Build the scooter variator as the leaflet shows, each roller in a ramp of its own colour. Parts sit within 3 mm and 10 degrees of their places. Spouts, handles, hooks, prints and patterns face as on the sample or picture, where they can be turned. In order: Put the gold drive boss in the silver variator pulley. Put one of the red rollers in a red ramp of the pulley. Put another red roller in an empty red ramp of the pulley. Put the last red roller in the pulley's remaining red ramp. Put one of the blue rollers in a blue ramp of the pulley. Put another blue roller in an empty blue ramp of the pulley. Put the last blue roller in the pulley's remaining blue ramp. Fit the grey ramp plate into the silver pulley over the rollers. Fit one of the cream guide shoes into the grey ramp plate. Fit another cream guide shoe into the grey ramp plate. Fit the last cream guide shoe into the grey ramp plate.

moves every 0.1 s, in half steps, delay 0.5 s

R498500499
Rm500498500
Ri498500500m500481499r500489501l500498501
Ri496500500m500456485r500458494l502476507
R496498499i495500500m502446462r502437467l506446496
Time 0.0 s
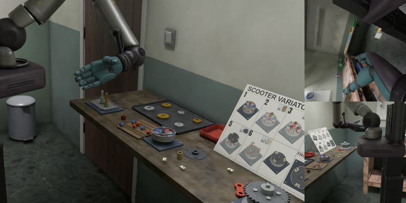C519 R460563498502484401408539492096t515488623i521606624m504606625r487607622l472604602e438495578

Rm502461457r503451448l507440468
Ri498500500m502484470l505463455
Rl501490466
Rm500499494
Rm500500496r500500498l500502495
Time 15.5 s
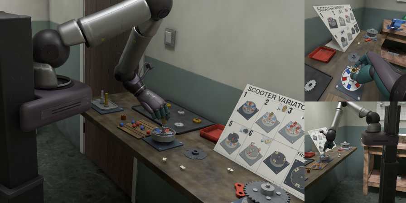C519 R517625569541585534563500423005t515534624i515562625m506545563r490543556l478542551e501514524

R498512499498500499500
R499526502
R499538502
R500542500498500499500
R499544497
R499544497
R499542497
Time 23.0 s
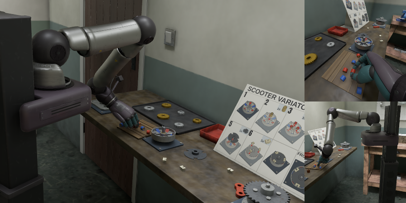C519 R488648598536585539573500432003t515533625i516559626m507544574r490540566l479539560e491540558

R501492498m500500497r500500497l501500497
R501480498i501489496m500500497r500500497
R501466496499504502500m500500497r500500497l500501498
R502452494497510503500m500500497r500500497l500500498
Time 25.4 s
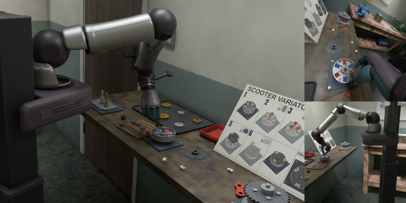C519 R512633570519598502510500401002t516534624i516557625m507545563r490542556l478542551e506531528

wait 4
R498500499
hold
hold
R497510501500504500500
R497520501
R497528501502506501500
R498528499
R499526497
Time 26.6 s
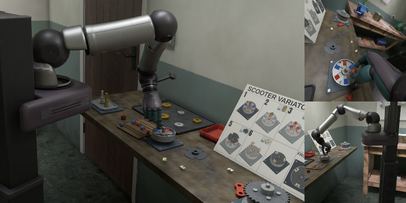C519 R512634569517598501508500400002t516534624i516557625m507545563r490542556l478542551e506532527

R499522497
hold
R498508499
hold
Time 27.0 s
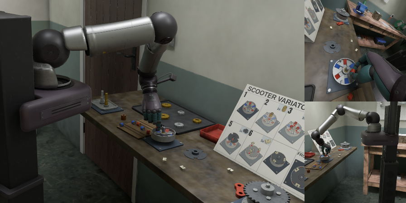C519 R512637570517599501507500400002t516534624i516557625m507545563r490542556l478542551e506534527

hold
hold
Rt500508497i501492497
Rt500503499i500497499
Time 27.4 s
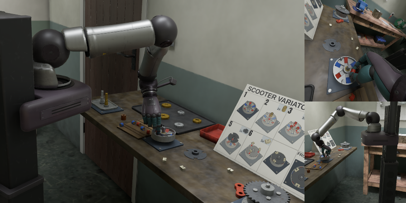C519 R512641570517599501505500400002t516534624i516557625m507545563r490542556l478542551e507536528

Rt500499500i500501500
Rt500497500i499503500
Rt500496500i499504500
Ri500503500
hold
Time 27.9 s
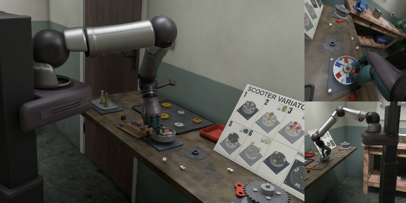C519 R512641570517599501506500400002t515534624i516558625m507545563r490542556l478542551e507537528

hold
R499496497
R499486497
R498474499t500501500i499501500m500500501r500500501l500500501
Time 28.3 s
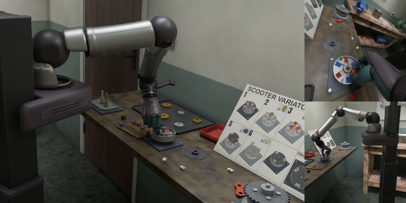C519 R512641570517599501506501400007t515531624i515561625m507545563r490542556l478542551e507537528

R498468499500494500500m500499505r500500503l500498504
R497468501499488504500m500499504r500499503l500499503
R495472507499478508500m499499507r500498507l500499504
R493474514498468512500m499500504l500500503
R490480522497460514500t500499500m500501504r500500504l501498504
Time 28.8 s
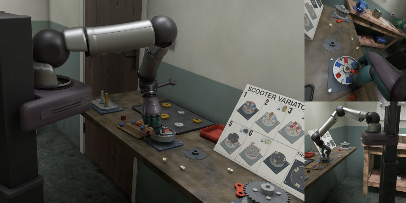C519 R512640570517599501506501400009t515530624i516562625m507545563r490542556l478542551e507536528

R486484527497456514500m500500502r500500502e495492507
R485490529494454515500m500500502r500500502l501499503
R485492529494454515500m500500502
R487496529493452514500m500500502
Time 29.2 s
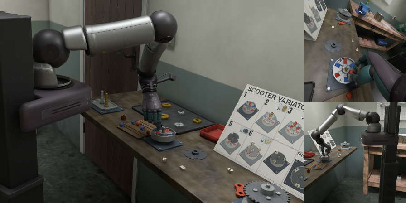C519 R512635570515599502513500401008t515531624i515563625m506544569r490541562l478541555e506533527

R487496529493452514500
R488498527491452514500
R488498527491454514500
R486500527489454513500
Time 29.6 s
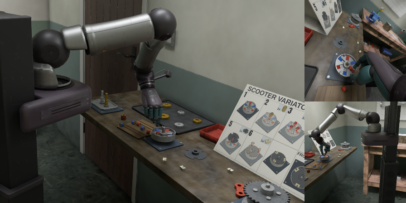C519 R509633575506600502536500407009t515530624i515563625m506544572r490540566l479539559e506531528

R485502529489454513500
R485504529487452512500
R484506530488452510500
R487512529486452510500e491514529
